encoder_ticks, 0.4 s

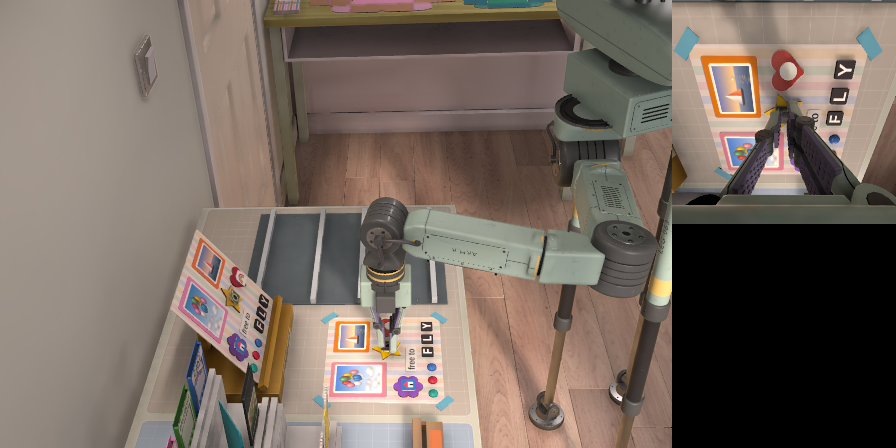R joints -70 96 83 103 82 95 78, 696 155 28, 0 0 -100, -93 38 0, 7. Torso joints 558. Base. Camera 1050 1100 1031, -22 -77 -60, -95 32 -6
1248,3143,2992,3224,2984,3133,2938,7,558,0,0,2048

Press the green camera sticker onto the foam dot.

1244,3134,3003,3231,2995,3124,2937,9,558,0,0,2048
